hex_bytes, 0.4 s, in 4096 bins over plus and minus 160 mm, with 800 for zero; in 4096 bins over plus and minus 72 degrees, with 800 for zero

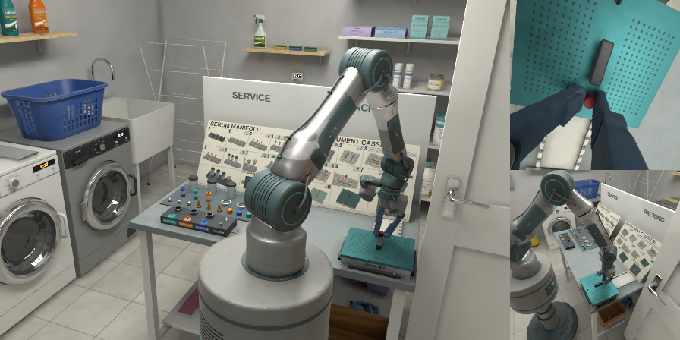R 428 723 1269, -10 99 2, -93 -10 34, 15. Base. Camera 786, 1 37 93, 100 -2 0

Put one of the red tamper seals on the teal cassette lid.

7FE7F58517FE802807DD5800800800
